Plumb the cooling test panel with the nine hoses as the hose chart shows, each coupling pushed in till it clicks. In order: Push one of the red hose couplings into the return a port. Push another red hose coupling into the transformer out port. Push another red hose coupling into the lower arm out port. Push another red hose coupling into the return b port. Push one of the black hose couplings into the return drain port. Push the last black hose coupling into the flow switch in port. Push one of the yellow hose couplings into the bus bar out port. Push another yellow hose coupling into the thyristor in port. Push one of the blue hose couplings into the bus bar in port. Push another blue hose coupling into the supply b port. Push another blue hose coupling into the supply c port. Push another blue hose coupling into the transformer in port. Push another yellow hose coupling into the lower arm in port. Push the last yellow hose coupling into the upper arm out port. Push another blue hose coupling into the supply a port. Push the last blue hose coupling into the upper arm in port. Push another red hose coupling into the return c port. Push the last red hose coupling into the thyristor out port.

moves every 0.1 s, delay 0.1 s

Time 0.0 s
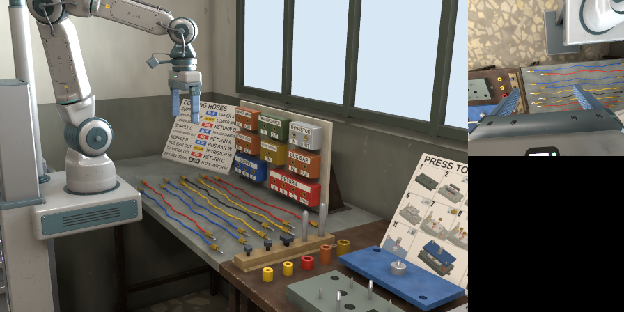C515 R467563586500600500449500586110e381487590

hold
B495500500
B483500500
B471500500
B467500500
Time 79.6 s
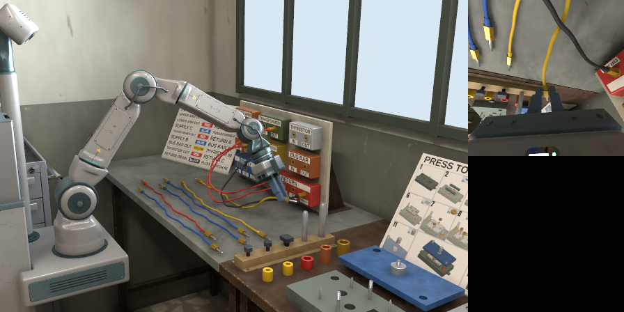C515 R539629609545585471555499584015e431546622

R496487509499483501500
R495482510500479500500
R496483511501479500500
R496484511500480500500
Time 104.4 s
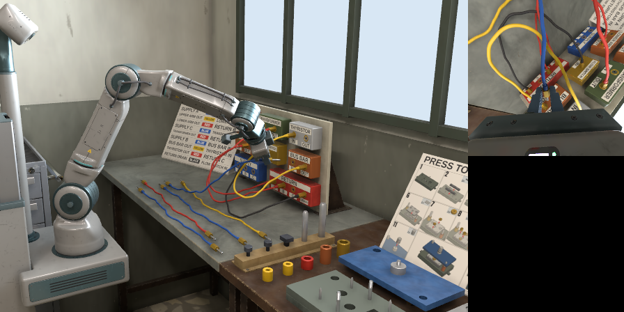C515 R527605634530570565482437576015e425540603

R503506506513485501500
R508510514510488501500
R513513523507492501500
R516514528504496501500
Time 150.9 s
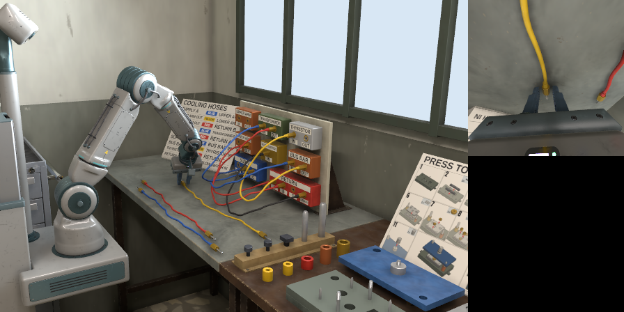C515 R451651717482585550406500466026e427545629

R500501499500500500474
hold
R500501500
hold
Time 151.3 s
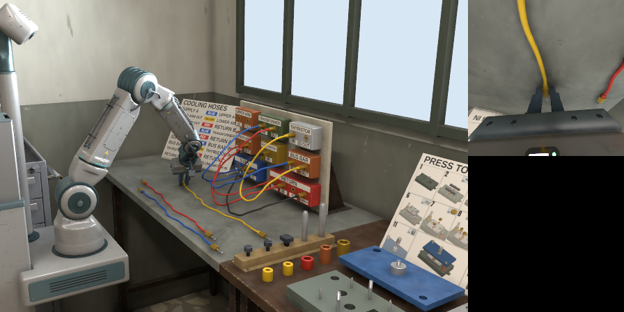C515 R451651717482585550406500466015e427545629

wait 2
R500484500499501500500
R502467501499503500500
R505459501500509500500
R510464500500515500500
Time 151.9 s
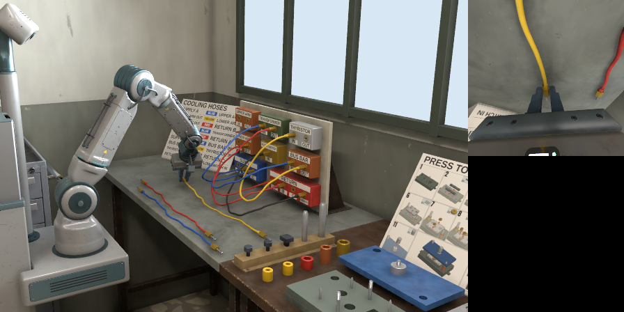C515 R451645717483585550405500468015e423543628

R513471500500518500500
R514476501500520500500
R514480501500520500500
R513482500500519499500
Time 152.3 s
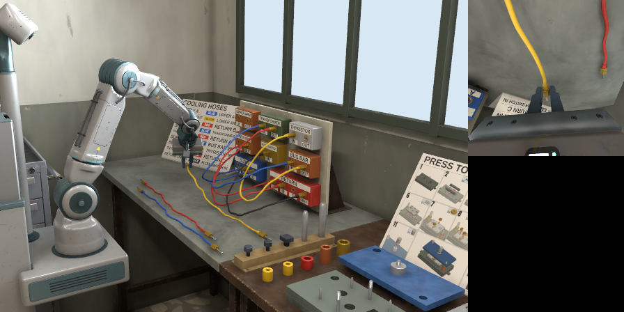C515 R456632717495585552400500491015e414538625

R508488500500512499500
hold
hold
hold
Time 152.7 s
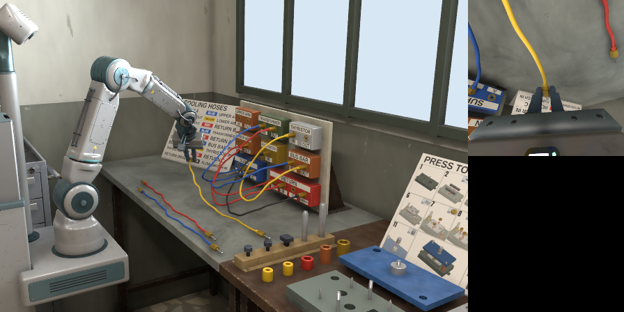C515 R460627717505585552400501509015e409537625

R506494499500508501500
R511487498501516501500
R513482499501520500500
R513481499500520500500
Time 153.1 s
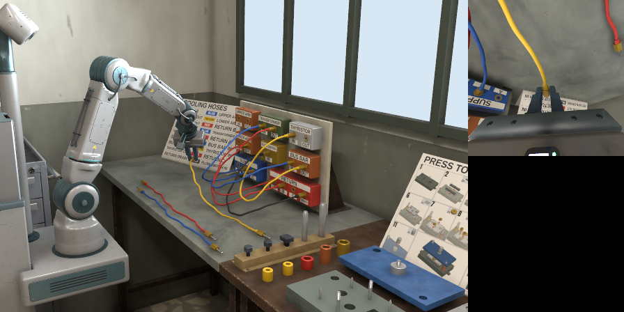C515 R462625717510585552402499520015e407536624

R514481499500520500500
R514482498500520500500
R514481499500520499500
R514482499499520500500
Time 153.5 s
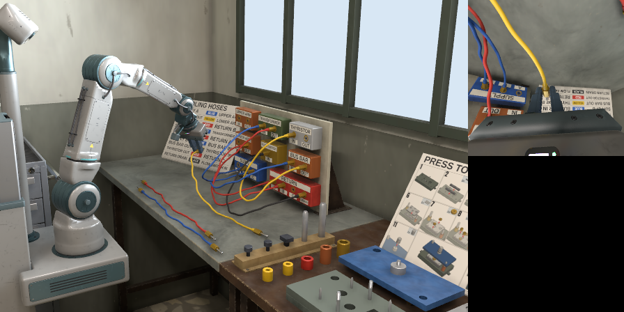C515 R467617716524585548411499546015e402535625

R515483500500520500500
R515484500500520500500
R517486501500520500500
R520488502500520500500
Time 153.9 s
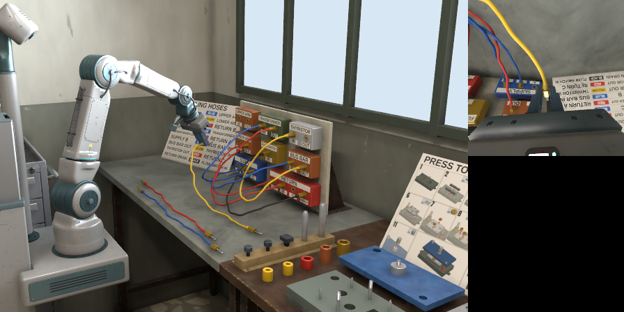C515 R473610716536585539428499569015e400535627

R525497506500517500500
R528506511500512499500
R528514514500506499500
R524517513
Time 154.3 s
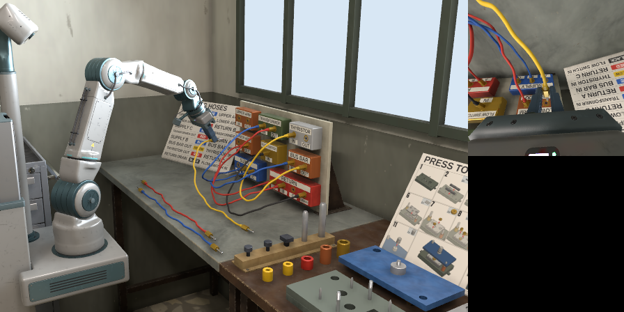C515 R483608718544585529446500584015e403538635

R515512508500501500500
hold
hold
hold
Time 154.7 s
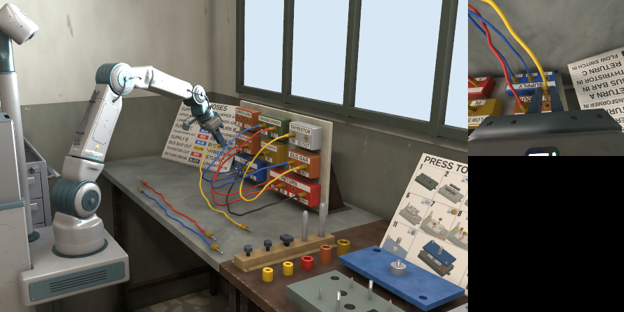C515 R490613722545585527448500586015e407542642

hold
R507498503
R514497507
R517498509
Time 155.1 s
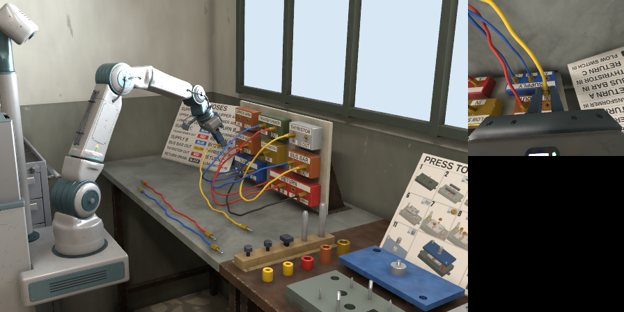C515 R490613723545585528448500586015e408542642

R514500508
R513499507
R513500508
R515500509
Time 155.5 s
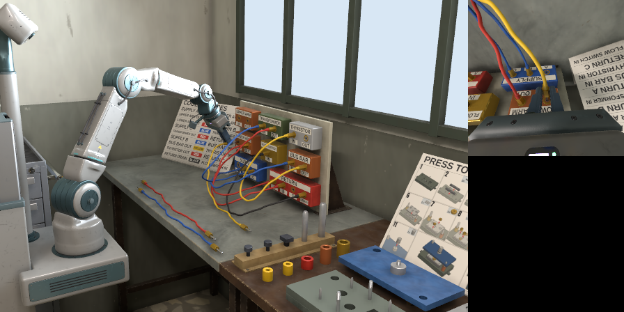C515 R497612726545585527448500586015e412546646

R515500510
R517500510
R517500510
R513500508
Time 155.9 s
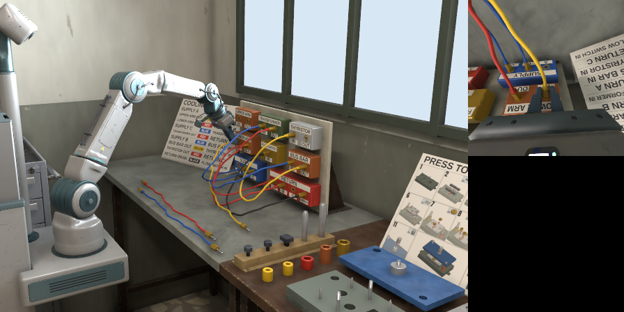C515 R502612729545585527449500586015e417550650

hold
R504500503
R499500500
R499500500502499498500
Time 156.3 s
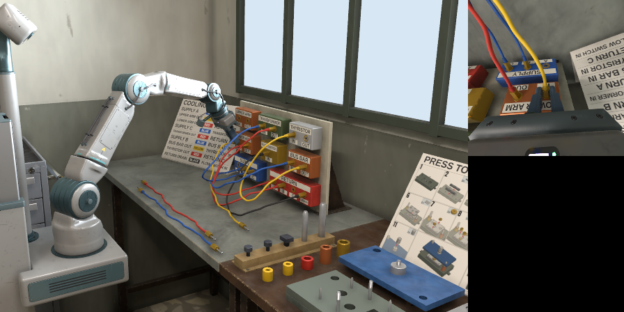C515 R502612730544586526449500586015e418551650

R499499500
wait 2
R500499499500500500514
R500499499500500500511
hold
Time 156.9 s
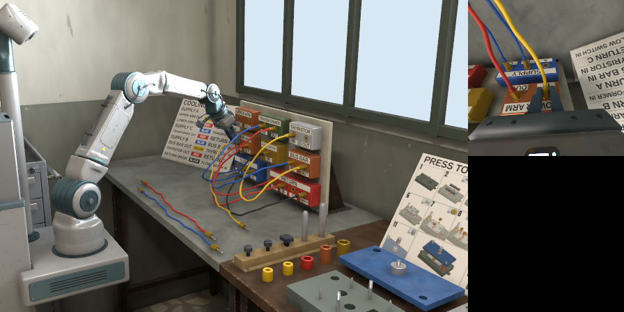C515 R502613729545585528448499585015e417550649

hold
hold
hold
R494495497
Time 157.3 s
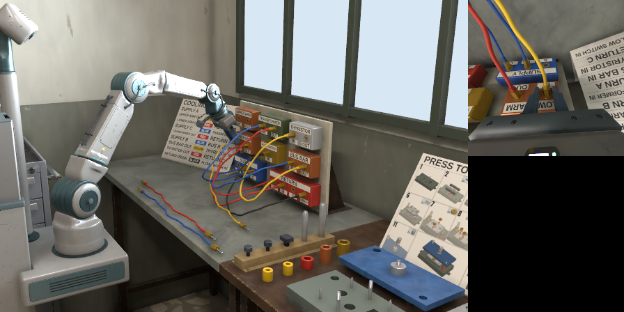C515 R502612729545585528448499585026e417549649

R485486491
R477478484500501500500
R474476478500503500500
R475480469500506500505
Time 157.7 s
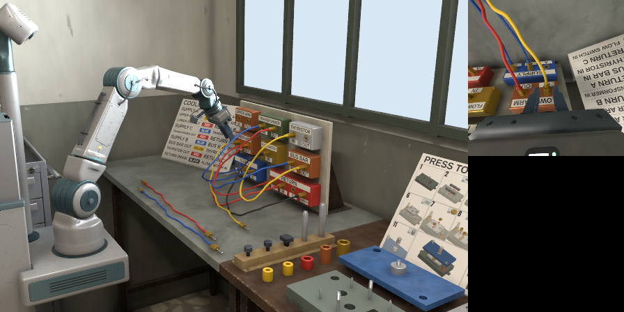C515 R496606725545585528449499586026e412545645

R477485458500511500500
R479490449500515500500
R480494445499517500500
R481496443499518500500
